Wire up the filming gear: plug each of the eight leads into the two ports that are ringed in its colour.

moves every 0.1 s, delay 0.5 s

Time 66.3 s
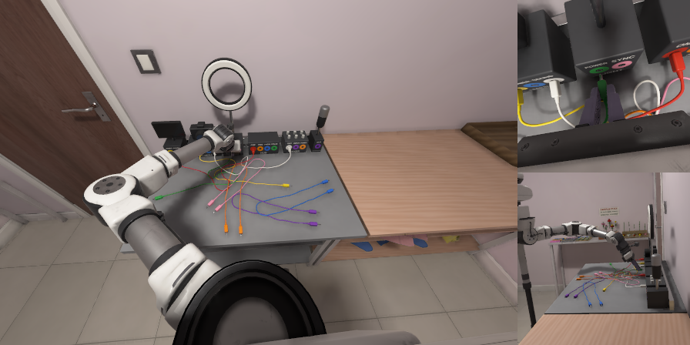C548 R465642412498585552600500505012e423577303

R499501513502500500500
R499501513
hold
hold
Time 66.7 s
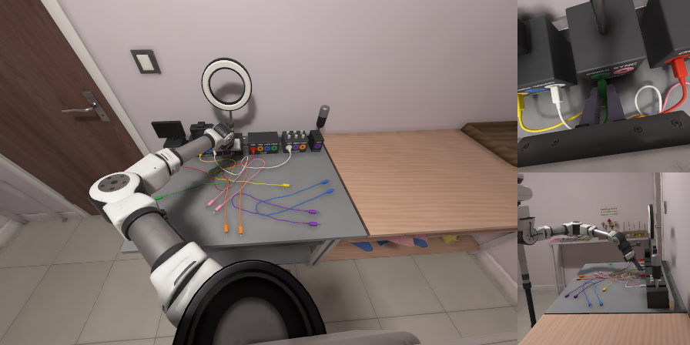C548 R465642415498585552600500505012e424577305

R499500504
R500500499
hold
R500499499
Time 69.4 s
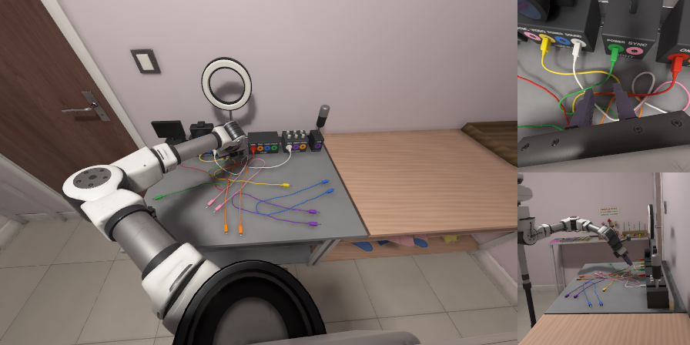C548 R465633397476585546588499547031e422568301

R500500477500480500500
R500501476499480499500
R500501476499480499500
R500502476499479500500
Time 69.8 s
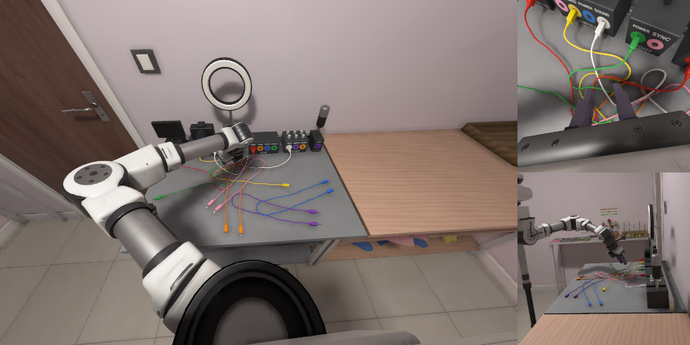C548 R465631388464585538572500570031e423566302

R500502476500480500500e505491504
R501503476500480500500e506479503
R500503476500480500500e507475503
R500504477499480499500e504487502
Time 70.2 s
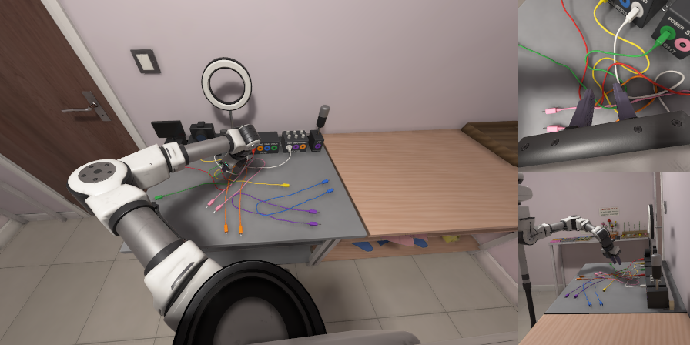C548 R465631378455586526549499587031e423567303

R499505477499480499500e504487501
R499506476499480499500e504487500
R500505477500480500500
R499507477500480500500
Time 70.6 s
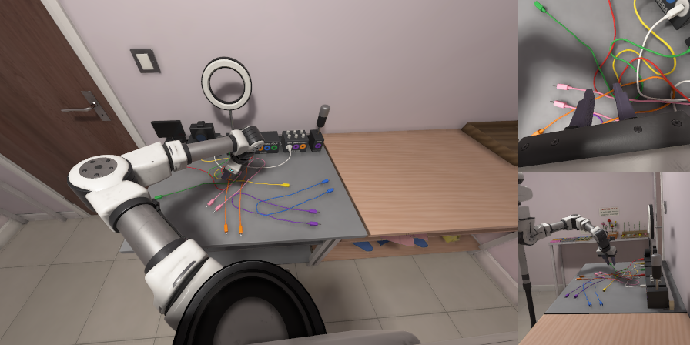C548 R464632368450586512522499597031e425563304

R499509478500480500500
R498509480500481499500e499495497
R498509482500483499500e502489498
R500509485499488500500e511474503
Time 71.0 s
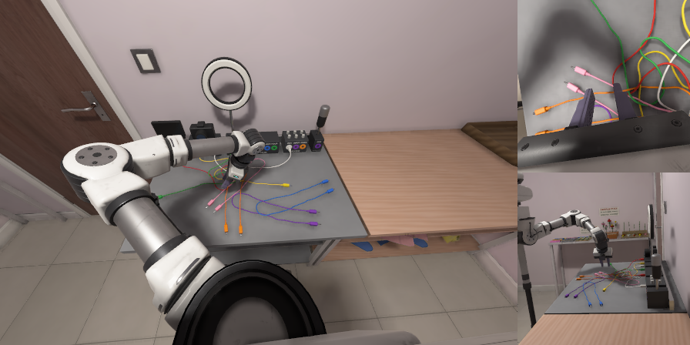C548 R464634358449586497494500600031e427557305

R501510489498491500500e529450510
R498505495500493500500e535442509
R497503498501494500500e522466504
R498503498
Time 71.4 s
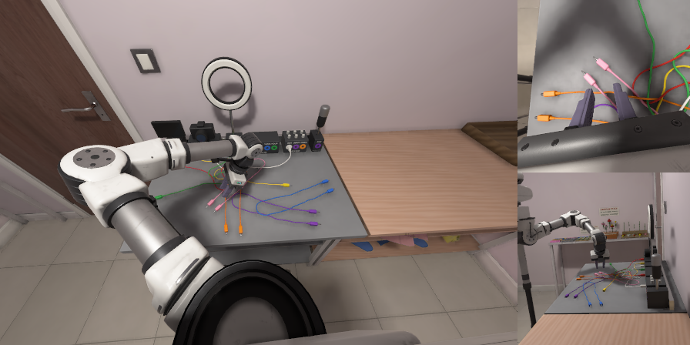C548 R463637349452586483467500594031e426557303

R499504499500499499500
R499502499
hold
hold
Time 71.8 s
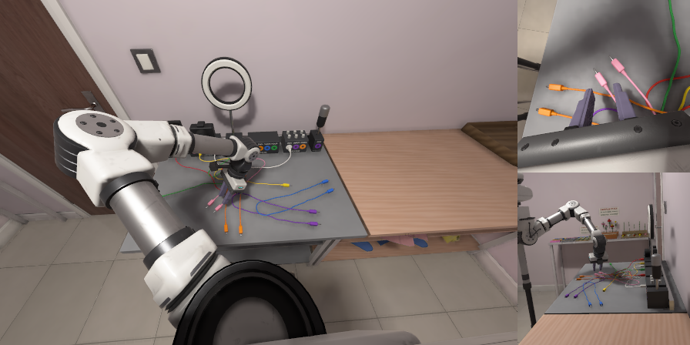C548 R463641345455586476453500588031e435541306

hold
R498503499500499500491e508492502
R495506497500497500500e513486504
R494508496500497500500e516485505
